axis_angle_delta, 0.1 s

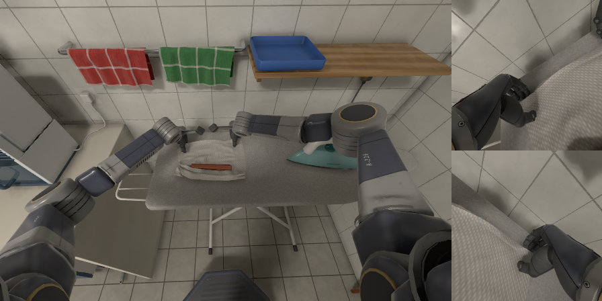R 667 -78 897, 3 0 -100, 100 1 3, 37, tips 15 21 124, 21 73 125, 4 74 125, -12 74 122, -28 76 109. L 647 143 896, 2 0 -100, -100 -6 -2, 38, tips 15 -20 124, 21 -74 125, 4 -73 125, -13 -74 122, -28 -76 109. Base. Camera 112 -5 1494, 64 -4 -77, -7 -100 0

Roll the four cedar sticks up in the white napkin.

right position: 0.0 -0.1 -0.4; rotation: -0.26 -0.70 -0.66 0.1; gripper: 3.8; thumb: 0.0 0.0 0.0; index: 0.0 0.1 0.0; middle: 0.0 0.1 0.0; ring: 0.0 0.0 0.0; little: 0.0 0.1 0.0
left position: -0.1 0.0 -0.4; rotation: 0.42 -0.53 0.74 0.1; gripper: 3.8; thumb: 0.0 0.0 0.0; index: 0.0 0.0 0.0; middle: 0.0 0.0 -0.1; ring: 0.0 0.1 0.0; little: 0.0 0.0 0.0
base: 0.0 0.0 0.0
